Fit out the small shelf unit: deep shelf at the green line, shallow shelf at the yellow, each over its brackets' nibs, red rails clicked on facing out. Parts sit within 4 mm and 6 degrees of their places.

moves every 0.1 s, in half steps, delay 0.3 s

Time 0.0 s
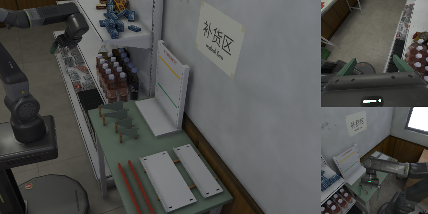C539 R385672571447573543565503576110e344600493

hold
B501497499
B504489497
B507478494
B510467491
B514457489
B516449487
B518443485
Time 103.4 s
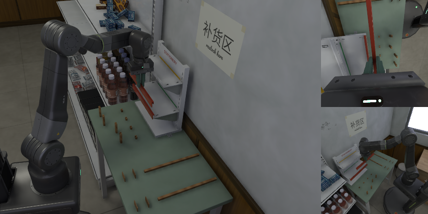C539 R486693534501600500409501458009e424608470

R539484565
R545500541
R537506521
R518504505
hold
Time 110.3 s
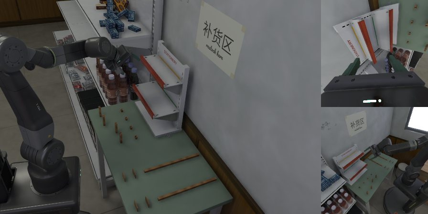C539 R475667531547566559428567482088e396600426

R500500498
done
